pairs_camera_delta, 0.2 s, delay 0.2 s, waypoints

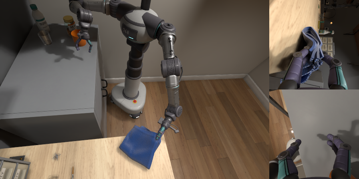R -290 -229 742, -20 87 45, -98 -17 -10, 53, tips 0 -33 96, 8 31 97, -8 32 97. L 107 232 613, -59 73 -36, -7 -49 -87, 3, tips 0 11 96, 8 -3 97, -8 -2 97. Camera 1480, 10 -56 -82

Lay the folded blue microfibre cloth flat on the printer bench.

R: position x=+0 y=+0 z=-1 rotation rx=+0.2 ry=+0.6 rz=+0.1 grip=+1 thumb thumb_x=+0 thumb_y=-1 thumb_z=+0 index index_x=+0 index_y=+0 index_z=+0 middle middle_x=+0 middle_y=+0 middle_z=+0 | L: position x=+15 y=+7 z=+12 rotation rx=-0.8 ry=-5.7 rz=+3.2 grip=-3 thumb thumb_x=+0 thumb_y=-25 thumb_z=-15 index index_x=+0 index_y=+20 index_z=-12 middle middle_x=+0 middle_y=+20 middle_z=-13
